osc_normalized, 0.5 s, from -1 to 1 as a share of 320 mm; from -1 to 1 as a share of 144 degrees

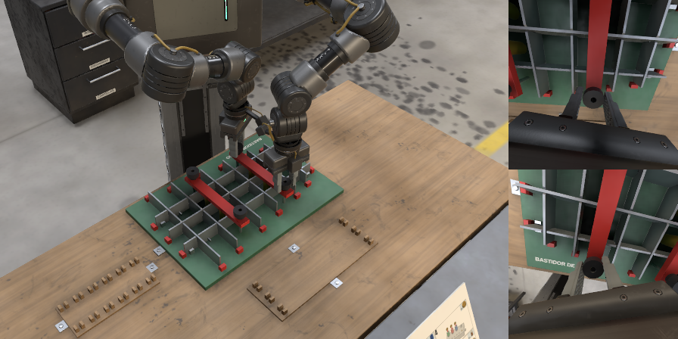R 293 61 84, 0 0 -100, 79 -61 0, 33. L 463 147 84, 0 0 -100, -31 95 0, 36. Base. Camera 1477 -223 1124, -71 20 -68, 27 96 1

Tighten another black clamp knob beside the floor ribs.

[0.000, 0.000, -0.001, 0.000, 0.003, 0.343, 0.13, -0.002, 0.000, 0.000, 0.000, 0.000, 0.340, 0.21, 0.000, 0.000, 0.000]
